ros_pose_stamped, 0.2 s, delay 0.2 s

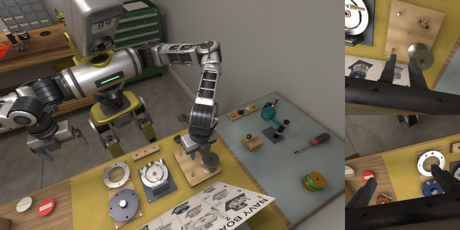R 256 -248 186, 0 0 -100, 17 99 0, 110. L 513 127 138, 0 0 -100, 17 99 0, 26. Base. Camera 719 -96 692, -56 35 -75, 57 82 -5
right_pose: {position: {x: 0.2560, y: -0.2477, z: 0.1864}, orientation: {x: 0.084, y: 0.996, z: 0.000, w: 0.001}}
right_gripper: {position: 0.1100}
left_pose: {position: {x: 0.5129, y: 0.1274, z: 0.1383}, orientation: {x: -0.086, y: -0.996, z: 0.001, w: 0.001}}
left_gripper: {position: 0.0258}
base: {forward: 0.0000, left: 0.0000, turn_left: 0.000}

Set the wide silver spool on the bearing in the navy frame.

right_pose: {position: {x: 0.2559, y: -0.2478, z: 0.1865}, orientation: {x: 0.084, y: 0.996, z: 0.000, w: 0.001}}
left_pose: {position: {x: 0.5381, y: 0.1793, z: 0.1239}, orientation: {x: -0.086, y: -0.996, z: 0.000, w: 0.000}}
